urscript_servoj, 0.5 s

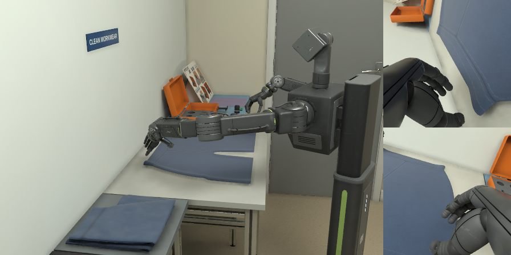R joints 32 71 -23 113 93 -62 20, 482 -261 139, -10 45 -89, 95 30 4, 36, tips 12 15 104, 18 64 106, 3 63 105, -10 65 102, -23 66 92. L joints 89 53 -103 71 116 -28 -72, 682 327 68, 51 19 -84, -44 89 -7, 36, tips 13 -15 104, 18 -63 106, 3 -64 105, -10 -64 102, -23 -66 92. Torso joints 649. Base. Camera -469 1531 706, 57 -76 -31, -80 -60 -2
servoj([0.5667, 1.2378, -0.3932, 1.9773, 1.6263, -1.0759, 0.3526]) # right
rq_move(141) # right
set_thumb([0.012, 0.015, 0.104]) # right
set_index([0.018, 0.064, 0.106]) # right
set_middle([0.003, 0.063, 0.105]) # right
set_ring([-0.010, 0.065, 0.102]) # right
set_little([-0.023, 0.066, 0.092]) # right
servoj([1.5587, 0.9331, -1.7980, 1.2315, 2.0234, -0.4960, -1.2545]) # left
rq_move(142) # left
set_thumb([0.013, -0.015, 0.104]) # left
set_index([0.018, -0.063, 0.106]) # left
set_middle([0.003, -0.064, 0.105]) # left
set_ring([-0.010, -0.064, 0.102]) # left
set_little([-0.023, -0.066, 0.092]) # left
set_torso([0.649])
set_base([0.000, 0.000, 0.0000])

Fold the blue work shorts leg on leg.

servoj([0.9612, 0.5326, -0.9298, 1.8542, 1.5656, -1.0401, 0.0946]) # right
set_index([0.018, 0.063, 0.106]) # right
set_ring([-0.010, 0.064, 0.102]) # right
servoj([1.5587, 0.9363, -1.7980, 1.2359, 2.0238, -0.4941, -1.2551]) # left
set_base([0.000, 0.000, -0.0001])
